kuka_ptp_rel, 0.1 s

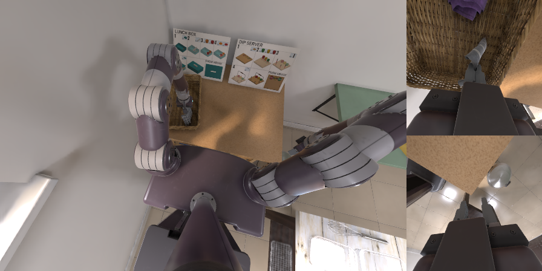R joints 44 31 32 102 0 13 -89, 310 -427 963, 1 -1 -100, 71 -71 1, 34. L joints 8 44 34 85 0 18 3, 441 242 906, -1 0 -100, 20 -98 0, 5. Torso joints 844. Base. Camera -2 12 1693, 35 9 -93, 25 -97 0

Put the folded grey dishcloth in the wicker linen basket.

R: PTP_REL {A1 0.00, A2 0.05, A3 -0.02, A4 -0.06, A5 0.00, A6 0.05, A7 0.00}
L: PTP_REL {A1 2.84, A2 2.33, A3 0.06, A4 -1.67, A5 -0.10, A6 -0.71, A7 -2.74}
L: GRIP(4.3)
